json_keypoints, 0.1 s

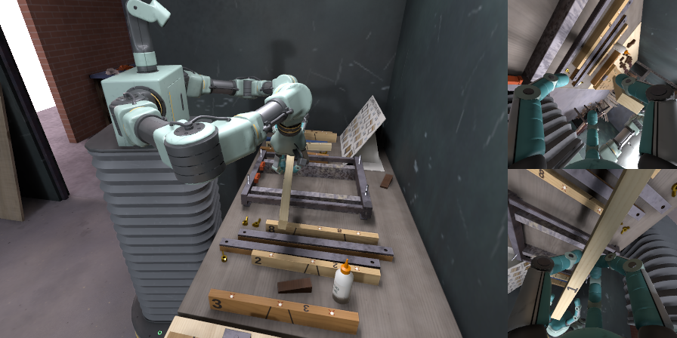R 462 -211 267, 0 36 -93, -98 20 8, 14, tips 0 -25 147, 9 7 142, -2 8 144. L 493 28 264, 0 -76 -65, 87 -33 38, 79, tips 0 47 147, 41 -24 147, -41 -24 147. Base. Camera 391 -948 663, -3 88 -48, 100 2 -3
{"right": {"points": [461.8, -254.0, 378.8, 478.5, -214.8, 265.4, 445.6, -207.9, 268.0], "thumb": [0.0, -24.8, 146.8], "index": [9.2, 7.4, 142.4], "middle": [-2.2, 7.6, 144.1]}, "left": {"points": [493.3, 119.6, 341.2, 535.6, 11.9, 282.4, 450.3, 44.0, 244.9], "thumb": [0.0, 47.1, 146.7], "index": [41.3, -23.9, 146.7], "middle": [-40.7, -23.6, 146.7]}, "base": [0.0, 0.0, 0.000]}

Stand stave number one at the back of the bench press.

{"right": {"points": [437.8, -244.9, 393.0, 447.7, -195.1, 283.8, 427.7, -195.7, 283.5], "thumb": [0.0, -4.9, 137.8], "index": [-2.0, -1.3, 135.2], "middle": [11.1, -6.6, 131.4]}, "left": {"points": [493.2, 119.8, 341.1, 535.7, 12.1, 282.5, 450.3, 44.2, 244.8], "thumb": [0.0, 47.0, 146.7], "index": [41.5, -24.2, 146.7], "middle": [-40.9, -24.1, 146.7]}, "base": [0.0, 0.1, 0.000]}
